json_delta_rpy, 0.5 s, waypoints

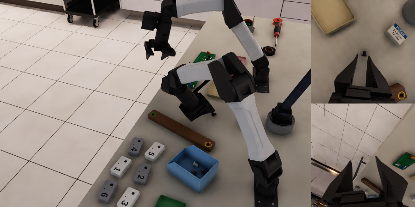R 541 -238 116, 19 15 -97, -87 -42 -24, 66. L 265 -18 42, -43 -28 -86, -58 81 3, 28. Camera 236 941 889, 20 -73 -65, -97 -22 -5

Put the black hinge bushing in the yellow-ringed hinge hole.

{"right": {"position": {"x": 0.1, "y": 0.1, "z": 0.2}, "rotation": {"roll": 0.0, "pitch": 0.0, "yaw": -0.1}}, "left": {"position": {"x": -3.3, "y": 3.4, "z": -24.9}, "rotation": {"roll": -1.0, "pitch": -1.8, "yaw": -0.6}}}
